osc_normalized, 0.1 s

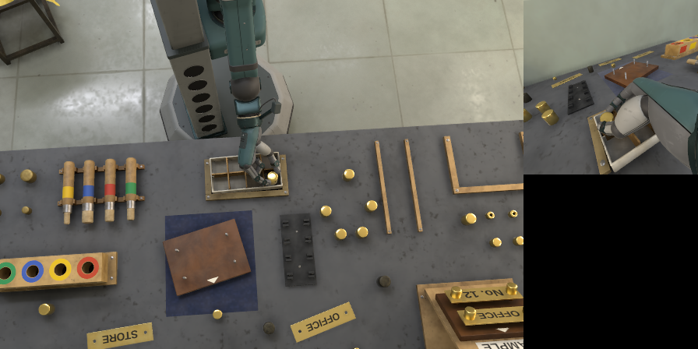R 7 -527 41, 44 -65 -62, -83 -56 0, 13, tips 15 26 125, 15 64 125, 7 45 64. Base. Camera -124 -823 1207, 9 25 -96, 95 -31 1

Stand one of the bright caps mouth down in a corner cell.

[0.000, 0.000, 0.000, 0.000, 0.000, 0.000, 0.70, 0.000, -0.019, 0.000, 0.000, 0.020, 0.000, 0.000, 0.000, 0.000, 0.000, 0.000, 0.000]
